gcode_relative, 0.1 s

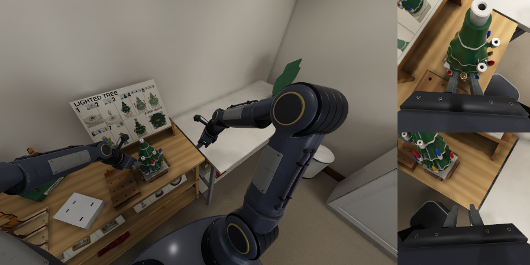R 467 -223 184, 30 33 -89, 73 -68 0, 28. L 522 97 142, 26 -35 -90, -80 -60 0, 26. Base. Camera 47 -34 740, 64 -29 -71, -41 -91 0

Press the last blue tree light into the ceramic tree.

T2 G91 G1 X-3.5 Y4.1 Z7.4 A-0.1 B0.1 C0.8 S25.5
